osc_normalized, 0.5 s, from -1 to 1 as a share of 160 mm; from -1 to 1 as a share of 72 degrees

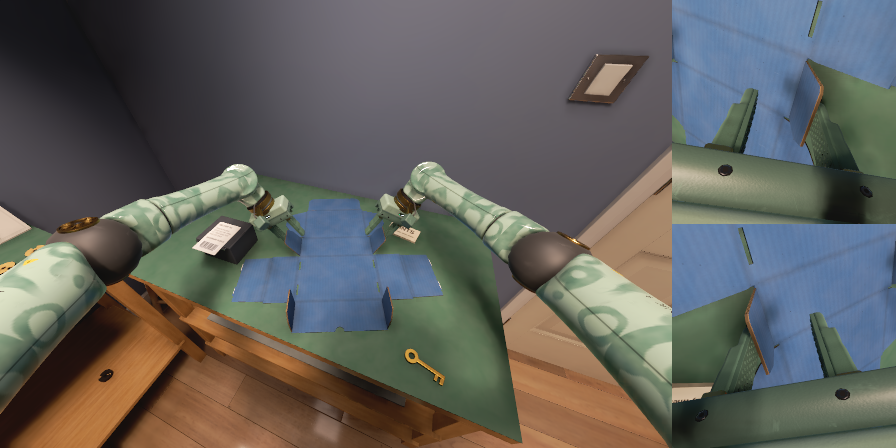R 640 -133 65, 1 49 -87, -1 87 49, 46. L 638 116 65, 1 -50 -87, -1 87 -50, 47. Base. Camera 165 -2 540, 74 -2 -68, -2 -100 0

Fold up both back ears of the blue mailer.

[-0.003, 0.324, -0.062, 0.024, -0.001, -0.001, 0.16, 0.005, -0.323, -0.057, -0.020, -0.007, 0.000, 0.16, 0.000, 0.000, 0.000]
